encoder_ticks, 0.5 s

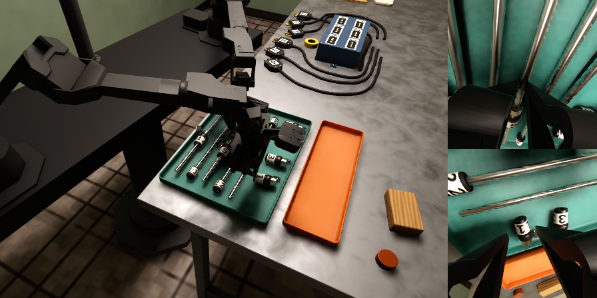R joints 34 49 48 4 67 21, 565 -114 61, 19 20 -96, -22 96 16, 38. L joints 50 53 46 4 68 -33, 442 -13 25, 9 -21 -97, 99 14 6, 9. Camera 754 -538 587, -39 58 -72, 82 57 2
2435,2603,2595,2090,2814,2290,38,2622,2651,2577,2093,2822,1676,9

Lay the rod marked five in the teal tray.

2436,2604,2595,2090,2811,2290,38,2622,2658,2577,2094,2824,1676,23
